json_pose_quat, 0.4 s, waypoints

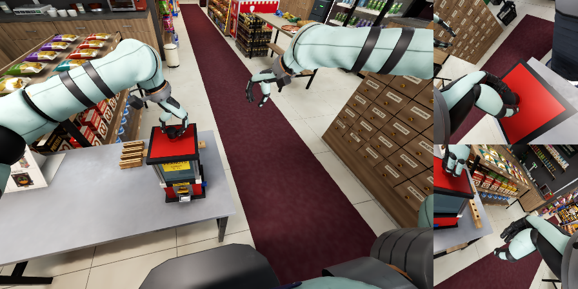R 507 -234 383, 0 0 -100, 87 49 0, 22, tips 13 22 104, 18 57 105, 4 57 105. L 478 38 330, 0 35 -94, 0 94 35, 28, tips 14 -18 105, 18 -59 105, 4 -58 105. Base. Head -12 45. Camera 107 -19 672, 64 -15 -75, -21 -98 1
{"right": {"position": [0.507, -0.234, 0.383], "rotation": [0.002, -0.504, -0.864, 0.001], "gripper": 0.022, "thumb": [0.013, 0.022, 0.104], "index": [0.018, 0.057, 0.105], "middle": [0.004, 0.057, 0.105]}, "left": {"position": [0.478, 0.038, 0.330], "rotation": [0.002, 0.001, -0.984, -0.179], "gripper": 0.028, "thumb": [0.014, -0.018, 0.105], "index": [0.018, -0.059, 0.105], "middle": [0.004, -0.058, 0.105]}, "base": [0.000, 0.000, 0.000], "head": [-0.208, 0.787]}

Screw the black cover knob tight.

{"right": {"position": [0.508, -0.234, 0.383], "rotation": [0.002, -0.504, -0.864, 0.002], "gripper": 0.023}, "left": {"position": [0.477, 0.040, 0.330], "rotation": [-0.079, -0.444, -0.878, -0.162], "gripper": 0.013, "thumb": [0.013, -0.028, 0.102], "index": [0.018, -0.051, 0.103], "middle": [0.004, -0.053, 0.104]}, "head": [-0.206, 0.787]}
